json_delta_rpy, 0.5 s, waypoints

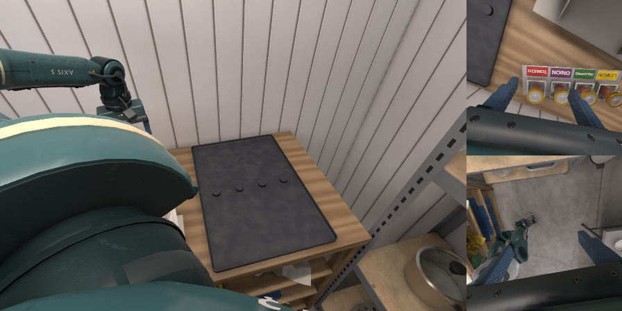R 113 -427 437, 0 0 -100, -34 -94 0, 110. L 186 645 228, -1 0 -100, -97 23 1, 85. Base. Head 50 42. Camera 83 64 635, 48 57 -67, 77 -64 0

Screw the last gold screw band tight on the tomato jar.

{"done": true}
